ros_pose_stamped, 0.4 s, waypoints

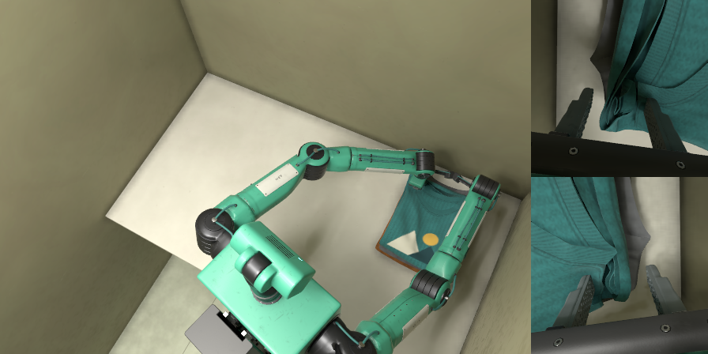R 815 -204 71, 21 5 -98, 95 24 21, 58. L 764 -10 68, 20 5 -98, -95 -25 -21, 57. Base. Camera -40 -313 1792, 23 39 -89, 69 -71 -13
right_pose: {position: {x: 0.8153, y: -0.2035, z: 0.0705}, orientation: {x: 0.610, y: 0.785, z: 0.085, w: 0.066}}
right_gripper: {position: 0.0584}
left_pose: {position: {x: 0.7644, y: -0.0100, z: 0.0684}, orientation: {x: -0.787, y: 0.607, z: -0.066, w: 0.082}}
left_gripper: {position: 0.0574}
base: {forward: 0.0000, left: 0.0000, turn_left: 0.000}

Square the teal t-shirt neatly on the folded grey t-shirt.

right_pose: {position: {x: 0.8424, y: -0.1973, z: 0.0704}, orientation: {x: 0.607, y: 0.783, z: 0.105, w: 0.082}}
left_pose: {position: {x: 0.7870, y: -0.0049, z: 0.0663}, orientation: {x: -0.784, y: 0.606, z: -0.080, w: 0.103}}
left_gripper: {position: 0.0575}
